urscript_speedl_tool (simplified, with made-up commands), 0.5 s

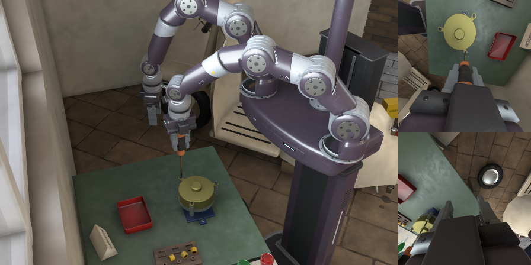R -161 1044 1369, 0 100 0, 12 0 99, 60. L -58 994 1150, 0 100 0, -94 0 -35, 30. Base. Camera 1246, 0 63 77, 100 0 0

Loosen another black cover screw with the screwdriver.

right: speedl(in_tool([0.000, 0.000, 0.000, 0.00, 0.00, 0.00]), a=5)
right: rq_move(92)
left: speedl(in_tool([0.004, 0.002, 0.000, -0.01, 0.00, 2.06]), a=5)
left: rq_move(200)
set_base([0.000, 0.000, 0.000])
